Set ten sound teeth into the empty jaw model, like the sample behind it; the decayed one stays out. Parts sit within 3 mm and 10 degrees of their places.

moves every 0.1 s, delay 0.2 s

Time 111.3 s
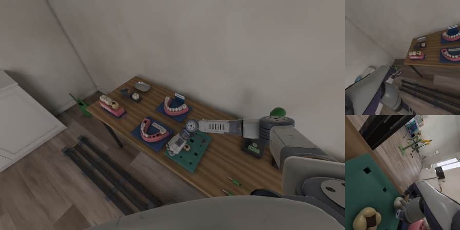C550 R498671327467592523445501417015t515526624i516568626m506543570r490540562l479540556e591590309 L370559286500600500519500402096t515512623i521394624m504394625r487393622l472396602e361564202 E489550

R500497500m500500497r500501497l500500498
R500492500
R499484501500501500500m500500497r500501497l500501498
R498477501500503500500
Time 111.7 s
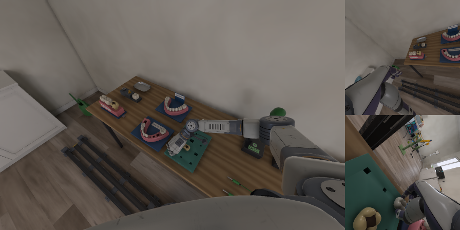C550 R498671327467592523445501417015t515526624i515568626m506543566r490540559l479540554e591590309 L370559286500600500519500402096t515512623i521394624m504394625r487393622l472396602e361564202 E489550

R492471508500509500500e505484506
R481467519500518500500m500501499r500501499l500501498e498482511
R469468531500525500500e486483517
R459473540499530500500
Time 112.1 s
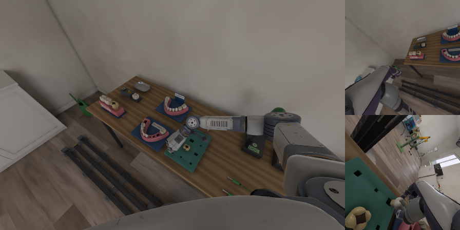C550 R496662329469592526438501421015t515525624i515568626m506543564r490541557l478541552e593586310 L370559286500600500519500402096t515512623i521394624m504394625r487393622l472396602e361564202 E489550

R454480546499531500500m500501499r499502499
R452486548499531500500
R452491549500531499500
R452495549500532499500
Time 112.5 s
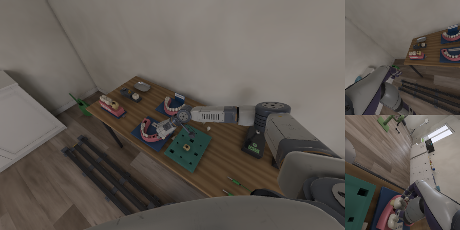C550 R481652345481592534413501450016t515525624i515568626m506545563r490543556l478542550e585581317 L370559286500600500519500402096t515512623i521394624m504394625r487393622l472396602e361564202 E489550

R452498549500532500500
R452501550500532500500
R455506547500532500500
R458511544500532500500
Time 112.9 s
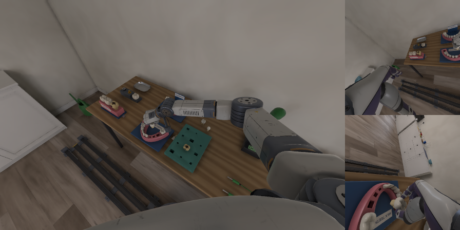C550 R464650364497593538401502489016t515525624i515568626m506545563r489543556l478542550e565581323 L370559286500600500519500402096t515512623i521394624m504394625r487393622l472396602e361564202 E489550

R468515533500526500500
R482515518501517500500
R494513507501509500500
R500509502
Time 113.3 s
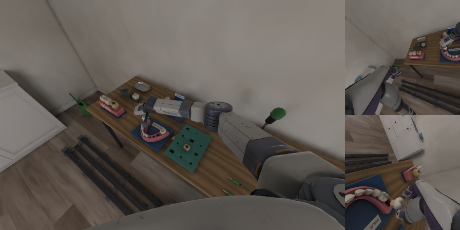C550 R450654379511593535403502526016t515525624i515568625m506545563r489543556l478542550e540585321 L370559286500600500519500402096t515512623i521394624m504394625r487393622l472396602e361564201 E489550

hold
hold
hold
hold
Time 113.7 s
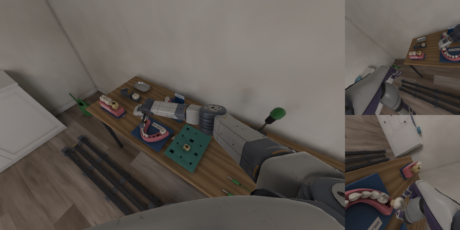C550 R449657380513593535405501531016t515525624i515568625m506545563r489543556l478542550e534587319 L370559286500600500519500402096t515512623i521394624m504394625r487393622l472396602e361564202 E489550

hold
hold
R500503500501499498500
R499506499501497497500
R499508499
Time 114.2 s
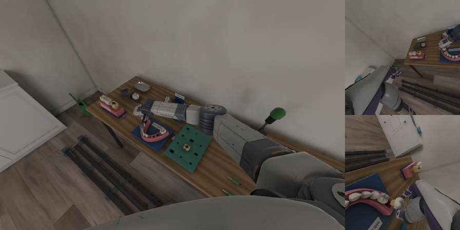C550 R449657380513593535405501531016t515525624i515568625m506545563r489543556l478542550e535587319 L370559286500600500519500402096t515512623i521394624m504394625r487393622l472396602e361564202 E489550

R500510500
R501511500
R500512499e494501498
R500511500e494501498
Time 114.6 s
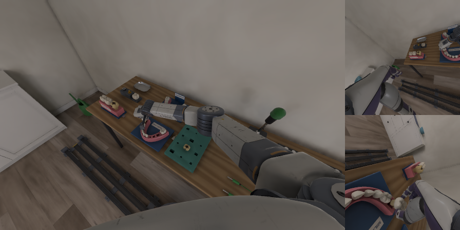C550 R449660380514592536404504528016t515525624i515568625m506545563r489543556l478542550e533588319 L370559286500600500519500402096t515512623i521394624m504394625r487393622l472396602e361564202 E489550

R499509500
R500509500
R500507500
hold
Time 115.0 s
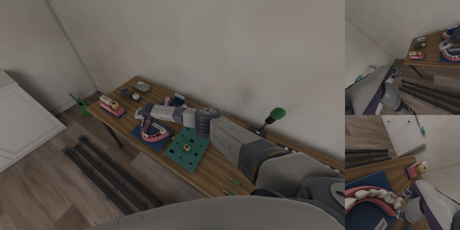C550 R449665379514592536404504528016t515525624i515567625m506545563r489543556l478542550e531589317 L370559286500600500519500402096t515512623i521394624m504394625r487393622l472396602e361564202 E489550

R500502500
hold
hold
hold
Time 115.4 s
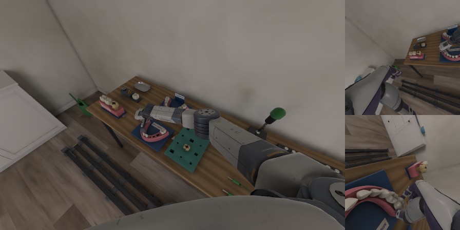C550 R449666380514592536404504528016t515525624i515567625m506545563r489543556l478542550e530589317 L370559286500600500519500402096t515512623i521394624m504394625r487393622l472396602e361564202 E489550

R500501501t501508498i501492498
Rt500501500i500500501
Rt500498500i500502500
Rt500496500i500504500
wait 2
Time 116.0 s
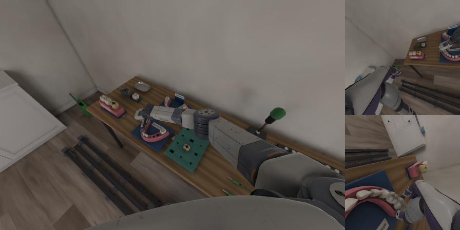C550 R448666380514592537404504528018t515524625i515569626m506545563r489543556l478542550e530589317 L370559286500600500519500402096t515512623i521394624m504394625r487393622l472396602e361564202 E489550

Ri500501500m500499505r500499502l500499501
Rm500498507r500498506l501498505
Rt500501500m500499509r500498504l501498504
Rm500500506r500498506l501498506
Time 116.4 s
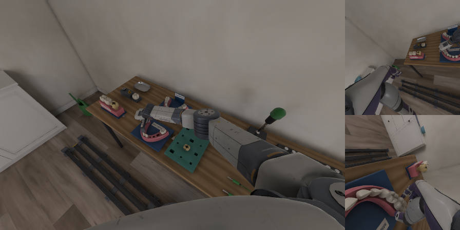C550 R449666380514592536404504528023t515521624i515572626m506545563r489543556l478542551e530589316 L370559286500600500519500402096t515512623i521394624m504394625r487393622l472396602e361564201 E489550

Rm500500504r500499505
Rr500499505l500500504
Rm500500502r500500502l501500502
R500499500r500500501
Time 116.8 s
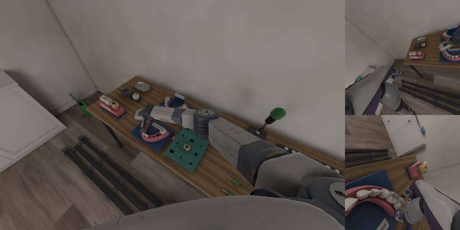C550 R449666380514592536404504528022t515521624i515572626m506543572r490540563l478539557e530590317 L370559286500600500519500402096t515512623i521394624m504394625r487393622l472396602e361564201 E489550

R500494500
R501488500499501500500t500505500i500494500l500500501
R505484498498509501500
R511482497496518502500t500505500i500494500
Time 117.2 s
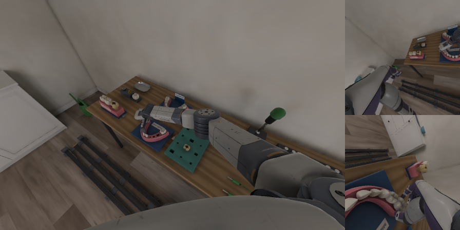C550 R449666380514592536404504528021t515521624i515572626m506543574r490540566l479539559e530589317 L370559286500600500519500402096t515512623i521394624m504394625r487393622l472396602e361564202 E489550

R520485495495527503500t499505500i500494500
R527488493495532504500t499504500i500494500
R532493491495534504500t500504500i501493500
R534494490495534505500t500504500i501493500e524507500
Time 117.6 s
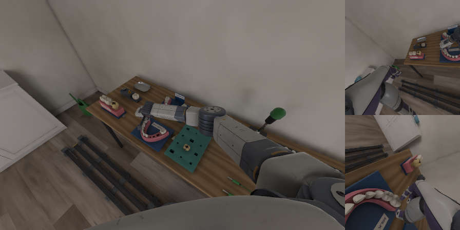C550 R453659378519594529412503547012t515527625i515566626m506543574r490540566l479539560e536588319 L370559286500600500519500402096t515512623i521394624m504394625r487393622l472396602e361564202 E489550

R536497490495534506500t500505500
R537498489496534506500t500505500
R538500489497535506500t500505500
R539501488498535506500t500503499i500496499
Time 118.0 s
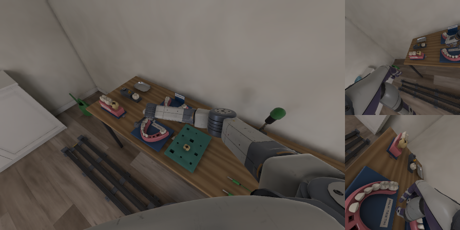C550 R466657374522597514441502580003t515532625i516558626m506543574r490540566l479539560e546591319 L370559286500600500519500402096t515512623i521394624m504394625r487393622l472396602e361564201 E489550

R540502488499534507500t501506498i501492497m500500498r500500499l500500498e523512492
R540503487499534507500t500501500i500500499m500501500r500500501l501500500e523511491
R541504487500534507500i500503501
R540506487500534507500m500500501r500500501l500500501
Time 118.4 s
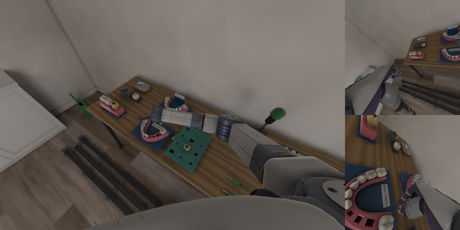C550 R480657369516599502482501598000t515538624i516553625m506543574r490540566l478539559e555597316 L370559286500600500519500402096t515512623i521394624m504394625r487393622l472396602e361564201 E489550

R539508487501533506500
R537510487502532506500
R532511489503528504500
R524511492503522503500e508509490
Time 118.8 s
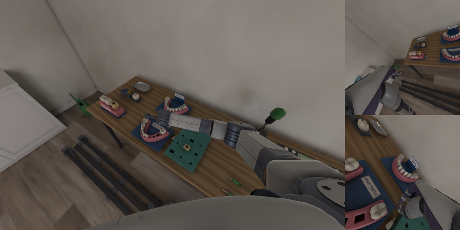C550 R495659364506600497527501596000t515537624i516556626m506544574r490540566l478539560e564602311 L370559286500600500519500402096t515512623i521394624m504394625r487393622l472396602e361564201 E489550

R513507495501513502500
R506504498500506501500
hold
hold
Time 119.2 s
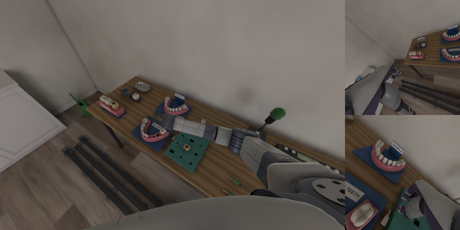C550 R505663361500600500555500584000t515537624i516556626m506544574r490540566l478539560e568606306 L370559286500600500519500402096t515512623i521394624m504394625r487393622l472396602e361564202 E489550

R499500500500500500500
hold
R500500500
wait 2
R500510500
R500521500
R500528500
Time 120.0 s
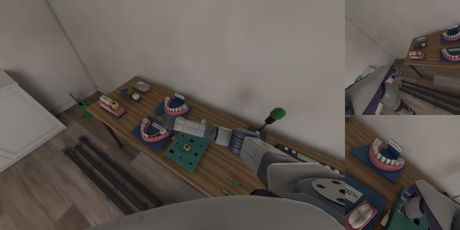C550 R506663361500600500556500583000t515537624i516556626m506544574r490540566l478539560e568606306 L370559286500600500519500402096t515512623i521394624m504394625r487393622l472396602e361564201 E489550

R500527500501500500500
R500522500
R500516499
R502508499
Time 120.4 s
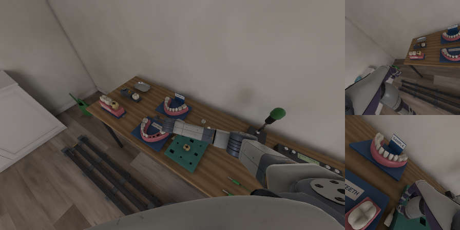C550 R506672361500600500556500583000t515537624i516556626m506544574r490540566l478539560e566609304 L370559286500600500519500402096t515512623i521394624m504394625r487393622l472396602e361564201 E489550

R505503497
R508501496
R509500494e511498499
R511500493e513498499
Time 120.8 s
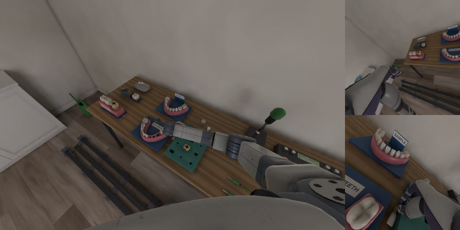C550 R506676360500600500556500583000t515537624i516556626m506544574r490540566l478539560e566610303 L370559286500600500519500402096t515512623i521394624m504394625r487393622l472396602e361564201 E489550

R513500492t497500500
R514501490
R515501489t495500500
R514501490t494499500i499500499
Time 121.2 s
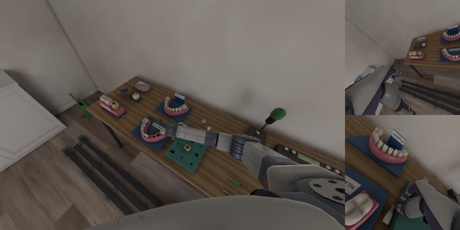C550 R509676358499600501556500583000t518538624i517556626m506544574r490540566l478539560e570610302 L370559286500600500519500402096t515512623i521394624m504394625r487393622l472396602e361564201 E489550

R512501492t493499500i499499499
R509501495
Rt492499500i499499500
R502499499
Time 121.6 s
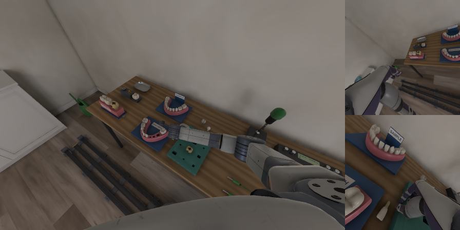C550 R513676356499600501556500583000t518539624i517557626m506544574r490540566l478539560e574610300 L370559286500600500519500402096t515512623i521394624m504394625r487393622l472396602e361564201 E489550

R499497501t492499499
R497497502i499499499
Rt494499499i500499500
Ri500501500
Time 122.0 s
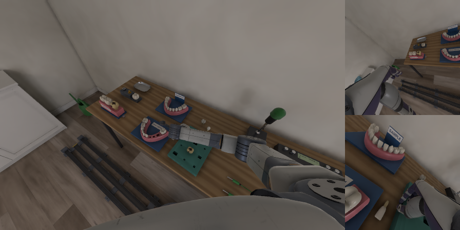C550 R513676356500600501556500583000t515538625i516556626m506544574r490540566l478539560e573610301 L370559286500600500519500402096t515512623i521394624m504394625r487393622l472396602e361564201 E489550

R500499500i500501500
Rt499499500
hold
Rt501499500
Rt501500501
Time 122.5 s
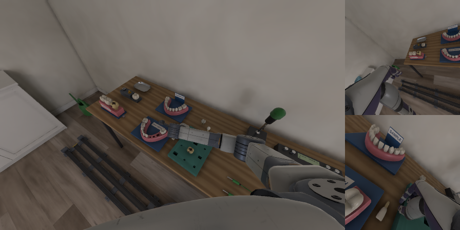C550 R512675356500600500556500583000t511537624i516556625m506544574r490540566l478539560e573610301 L370559286500600500519500402096t515512623i521394624m504394625r487393622l472396602e361564201 E489550

Rt502500501
R500497500t503501500
R500491500
R497484498501500501500
R492478492502500504500
R482479482505500507500
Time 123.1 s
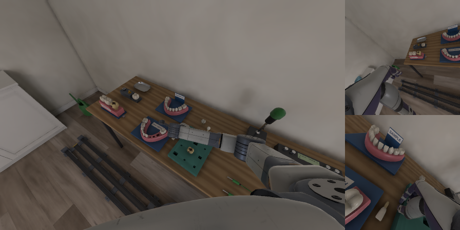C550 R512674356500600500556500583000t514538624i516556625m506544574r490540566l478539560e573610301 L370559286500600500519500402096t515512623i521394624m504394625r487393622l472396602e361564201 E489550

R469483469507499511500e501508491
R463493463508499512500e496512488
R467503467507499511500
R477508477505500508500
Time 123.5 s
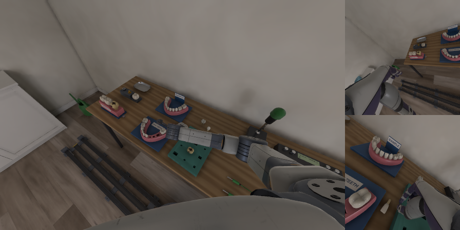C550 R506666350492599506556500583000t515538624i516556625m506544574r490540566l478539560e574611300 L370559286500600500519500402096t515512623i521394624m504394625r487393622l472396602e361564201 E489550

R488506488
R496503496
hold
hold
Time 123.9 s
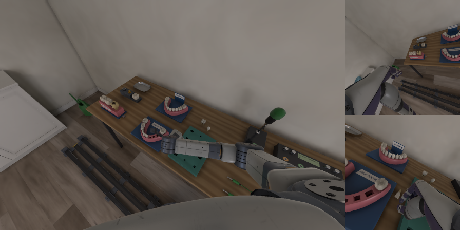C550 R496668341480597513555500583000t515538624i516556625m506544574r490540566l478539560e572615295 L370559286500600500519500402096t515512623i521394624m504394625r487393622l472396602e361564202 E489550

hold
R496504505
R492508510500499501500
R490515513
R491520513
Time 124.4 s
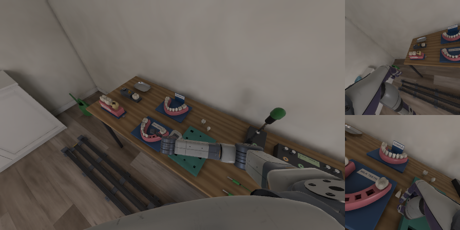C550 R495668341480597513555500583000t515538624i516556625m506544574r490540566l478539560e571615295 L370559286500600500519500402096t515512623i521394624m504394625r487393622l472396602e361564202 E489550

R494521508501500500500
R497518504e493502500
R500513500
R500509500
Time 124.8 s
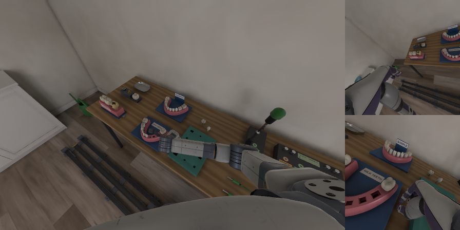C550 R492675346480597513555500584000t515538624i516556625m506544574r490540566l478539560e567616295 L370559286500600500519500402096t515512623i521394624m504394625r487393622l472396602e361564201 E489550

R498506501
R495503503
R492500505
R491499506
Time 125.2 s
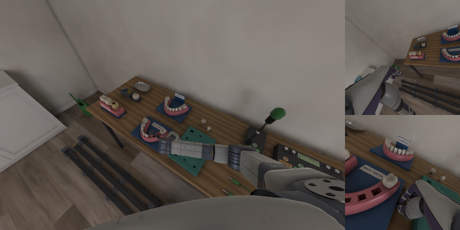C550 R491679346480597514555500584000t515538624i516556625m506544574r490540566l478539560e566617295 L370559286500600500519500402096t515512623i521394624m504394625r487393622l472396602e361564202 E489550

R489499507t501503499i501497499
R487499508t501507498i501492498m500500497r500500497l501501498
R486499509t502512496i502488496
R485499508t502512496i502487495m500500497r500500497l501501497
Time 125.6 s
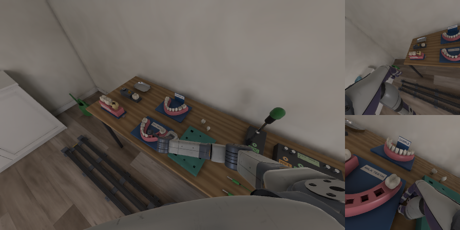C550 R489679348480597513555500583000t514538624i516556625m506544574r490540566l478539560e562617296 L370559286500600500519500402096t515512623i521394624m504394625r487393622l472396602e360564202 E489550

R485499507i502489496m500500497r500500497
R487498505t502506498i502491497m500500497r500500497l501500498
R491497502t502504499i501493497m500500497r500500497l500500498
R495496500t502502500i501494498m500500497r500500497l500500498
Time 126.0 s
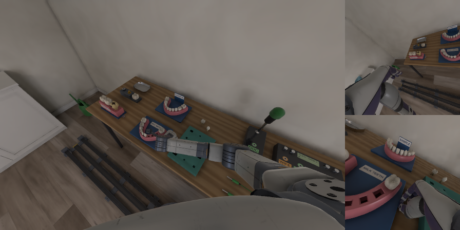C550 R487680349481597513556499583000t514543622i516554625m506544571r490540563l479540557e560617297 L370559286500600500519500402096t515512623i521394624m504394625r487393622l472396602e360564202 E489550

R498496499t502501500i501495498m500500497l500500498
R499496499t502500500i501496499m500500497r500501498l500501498
Rt501500500i501497499
Rt500499500m500500501r500501500
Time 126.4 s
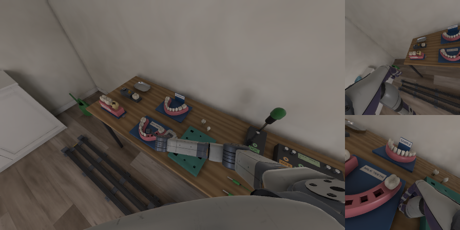C550 R487679348480597513555500584000t514543623i516555625m507544567r490540560l479540554e561617296 L370559286500600500519500402096t515512623i521394624m504394625r487393622l472396602e361564201 E489550

Rt500499501i500499500m500500503r500501502l501499502
R499499500r500500503
Rt500497501i499502501m500500505r500499504l500499504
Rm500500503
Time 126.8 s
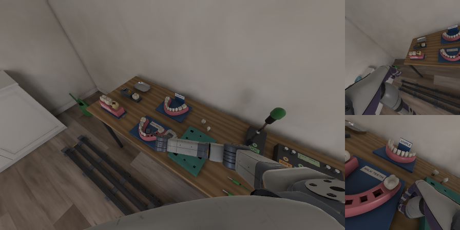C550 R487678349480597514555500584000t515541623i517554625m507544567r490541559l478541553e561617296 L370559286500600500519500402096t515512623i521394624m504394625r487393622l472396602e361564202 E489550

Rr500500502
R500497500t501488500i499513499m500500502r500500502l500500502
R500492500t501487500i499516499m500500504r500500502
R501487500498496498500i499517498m500500502r500500502
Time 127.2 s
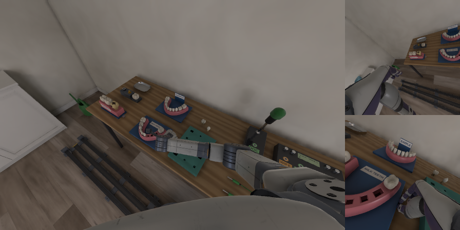C550 R487678349480597514555500584000t514539624i516556626m507544571r490540563l478540557e561617296 L370559286500600500519500402096t515512623i521394624m504394625r487393622l472396602e361564202 E489550

R502484500496488494500i500505500m500500502r500500502l501500501e508488513
R503485501495480490500i500498500e510483518
R504488500495475486500i500496501
R504492499495472484500
